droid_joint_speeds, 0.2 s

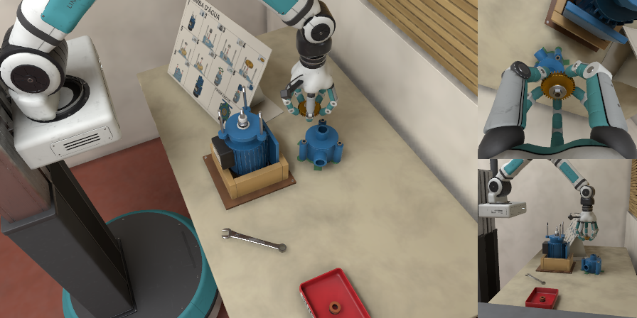R joints 11 42 94 0 44 -73, 626 -114 196, 1 0 -100, 48 88 0, 53, tips 0 -34 147, 33 -11 147, 21 29 146, -20 27 147, -31 -10 146. Torso joints 750. Base. Camera 230 -786 973, 17 60 -78, 93 -37 -8

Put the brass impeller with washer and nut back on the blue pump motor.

[0.02, -0.61, 0.55, 0.00, 0.06, -0.02, 0.76, 0.000, 0.000, 0.000, 0.000, 0.000, 0.000, 0.000, 0.000, 0.000, 0.000, 0.000, 0.000, 0.000, 0.000, 0.000, 0.000, 0.000, 0.000, 0.00]
